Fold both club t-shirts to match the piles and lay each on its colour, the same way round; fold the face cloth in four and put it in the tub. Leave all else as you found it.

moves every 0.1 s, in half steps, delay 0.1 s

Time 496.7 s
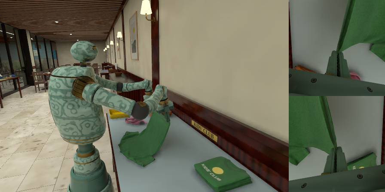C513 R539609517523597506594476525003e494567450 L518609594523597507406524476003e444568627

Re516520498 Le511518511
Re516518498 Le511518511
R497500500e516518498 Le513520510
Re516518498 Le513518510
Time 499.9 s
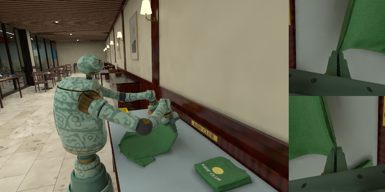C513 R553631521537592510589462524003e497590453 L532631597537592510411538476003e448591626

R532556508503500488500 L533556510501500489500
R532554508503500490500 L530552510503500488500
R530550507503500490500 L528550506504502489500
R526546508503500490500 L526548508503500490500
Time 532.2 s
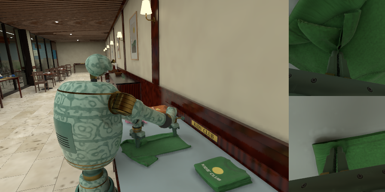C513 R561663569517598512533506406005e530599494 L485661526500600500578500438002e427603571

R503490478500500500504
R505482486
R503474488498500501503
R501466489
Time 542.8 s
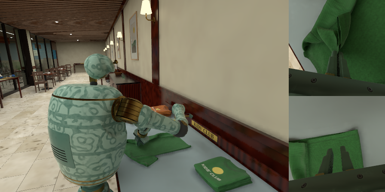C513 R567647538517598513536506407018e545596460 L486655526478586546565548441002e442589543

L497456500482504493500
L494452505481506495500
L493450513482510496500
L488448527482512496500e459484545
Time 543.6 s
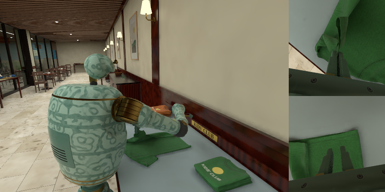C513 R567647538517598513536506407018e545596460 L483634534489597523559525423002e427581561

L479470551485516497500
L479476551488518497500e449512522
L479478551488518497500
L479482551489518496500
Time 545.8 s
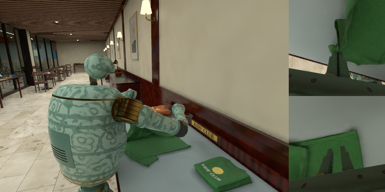C513 R567647538517598513536506407018e545596460 L474624558498600504534504406002e405584570

L513500462507492502500
L515502458508492504500
L519506455511490504500
L520512454512490503500
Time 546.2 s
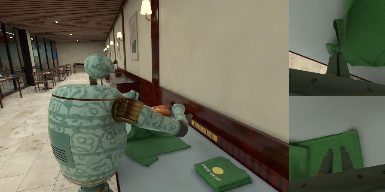C513 R567647538517598513536506407018e545596460 L477625550495599509540510409002e411582569

L519518453514488505500e547498479
L519524453514486505500
L519528453515486503500
L519532455515488503500
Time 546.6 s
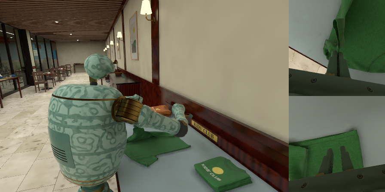C513 R567647538517598513536506407018e545596460 L482629540491598519548521414002e421580565

L518534458518488504500
L516538462518486504500
L515540463517486502500
L513544467516488501500
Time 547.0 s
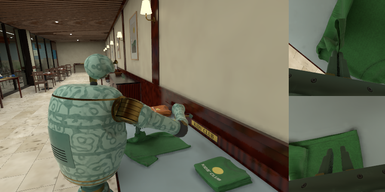C513 R567647538517598513536506407018e545596460 L485637532486594530555533423002e432580558

L511544471516488501500e534524456
L509544475514488502500
L509542478514490502500
L507540482516490501500
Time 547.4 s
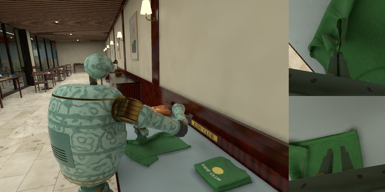C513 R567647538517598513536506407018e545596460 L488647526481590539561542432002e440584549

L505538486514492499500
L503534490510492500500
L502532493508494501500
L501528494507496500500
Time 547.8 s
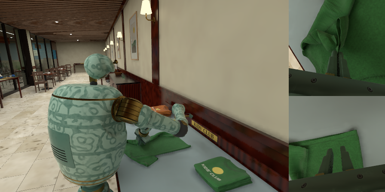C513 R567647538517598513536506407018e545596460 L489655523478586545564548440002e444588541

L499524496504498499500
L499512498
L500504500
hold
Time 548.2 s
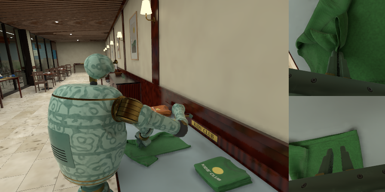C513 R567647538517598513536506407018e545596460 L489659523477585547565549443002e445591537

hold
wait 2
L499500498500500500513
L502502493
L506504485496500498500
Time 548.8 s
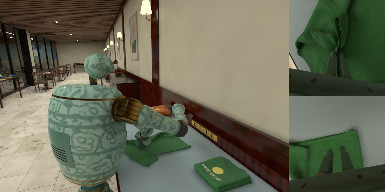C513 R567647538517598513536506407018e545596460 L489659523477585547565549442015e445591537

L509504478492500496500
L509502475489500496500
L507500477487500493500e491514502
L507498480485498491500e487512510
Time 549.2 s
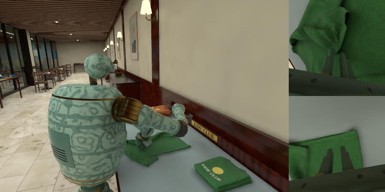C513 R567647538517598513536506407018e545596460 L491660518479588542566544440015e445592536

L505492484484498492503
L505482484484500492504
L505472486484502492500
L504466489487500493500
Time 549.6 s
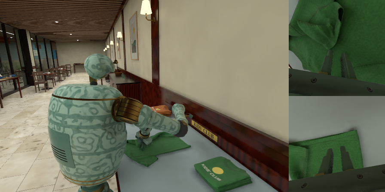C513 R567647538517598513536506407018e545596460 L492657514485594531569533436019e443593539

L503464490487500493500
L502464493488500494500
L502466496489500496500
L499472498490500497503
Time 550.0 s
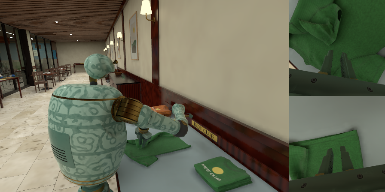C513 R567647538517598513536506407018e545596460 L493650513490597523570523433019e441590544

L499484498
hold
hold
hold
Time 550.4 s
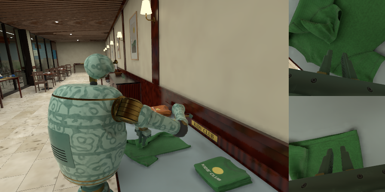C513 R567647538517598513536506407018e545596460 L493647513490598519570520432022e440588546

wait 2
R507500492498500504503 L509498478496498498500
R513500485495502506506 L519498455491498495503e512514476
R520500477493502510500 L527500434487498493500e518520464
R522502473490502513503 L531500423485498491500e521520459
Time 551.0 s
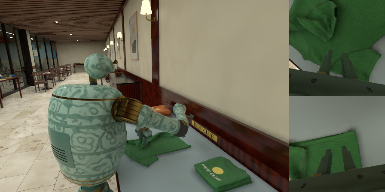C513 R569647537514598511535505407024e546596460 L495647509492598516571517432025e441589544

R526504472488502514500 L536500416485498491500
R525504473488502514500 L535500418485500491503
R520502477491502512500 L529500430487500493500
R515500481495502509500 L523498444488498494500
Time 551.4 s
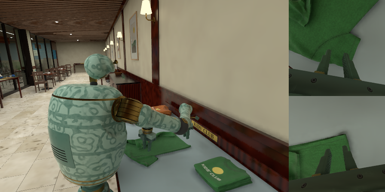C513 R574648532504600503534502406027e546593462 L502647492497600506573506432028e446593534

R510498490496502505500 L513498467
L504500489498500497500
hold
hold
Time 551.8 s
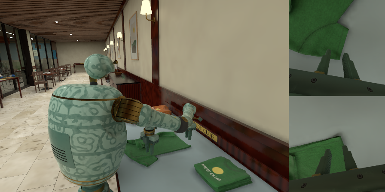C513 R576648529500600500532500405027e546592463 L505647484500600500573500432028e448594529

R499510498 L499510498500502500500
R500524497 L499522496
R499534498 L501532494500502500500
R500538500 L501538494500504500500
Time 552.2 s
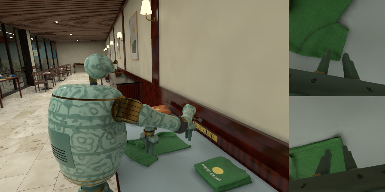C513 R576651529500600500532500405027e546593463 L505649484500600500573500431028e448595529

R497540500 L501542494500504500500
R499542498 L501542494500504500500
R499536498 L502534496
R500526500 L499526496499502498500
